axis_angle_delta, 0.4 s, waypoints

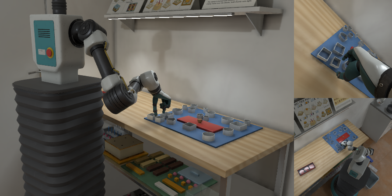R 335 -347 68, 0 0 -100, 98 -18 0, 29, tips 15 16 124, 15 77 125, 6 44 74, -10 40 66, -22 39 60. Base. Camera -873 -1058 500, 81 53 -25, 55 -83 1

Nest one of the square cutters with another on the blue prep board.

position: 0.0 0.1 0.0; rotation: -0.28 -0.95 -0.12 0.1; gripper: 2.8; thumb: 0.0 0.1 0.0; index: 0.0 0.0 0.0; middle: 0.0 0.0 0.0; ring: 0.0 0.0 0.1; little: 0.0 0.0 0.0
base: 0.3 -0.6 2.3
